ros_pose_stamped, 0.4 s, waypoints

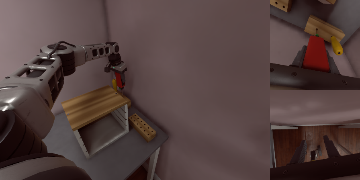R 366 -242 1090, 30 0 -95, 0 -100 0, 45. L 553 531 993, 22 0 -98, -1 100 0, 42. Base. Head 39 35. Camera 107 54 1362, 64 51 -57, 63 -78 0
right_pose: {position: {x: 0.3660, y: -0.2420, z: 1.0898}, orientation: {x: -0.988, y: -0.002, z: -0.153, w: 0.002}}
right_gripper: {position: 0.0448}
left_pose: {position: {x: 0.5528, y: 0.5312, z: 0.9932}, orientation: {x: -0.007, y: 0.994, z: 0.001, w: 0.110}}
left_gripper: {position: 0.0418}
base: {forward: 0.0000, left: 0.0000, turn_left: 0.000}
head: {pan: 0.679, tilt: 0.613}

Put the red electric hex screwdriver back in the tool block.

right_pose: {position: {x: 0.3640, y: -0.2436, z: 1.0879}, orientation: {x: -0.988, y: -0.002, z: -0.154, w: 0.003}}
left_pose: {position: {x: 0.5530, y: 0.5313, z: 0.9692}, orientation: {x: -0.005, y: 0.994, z: -0.001, w: 0.109}}
left_gripper: {position: 0.0317}
base: {forward: -0.0001, left: 0.0001, turn_left: 0.000}
head: {pan: 0.677, tilt: 0.613}
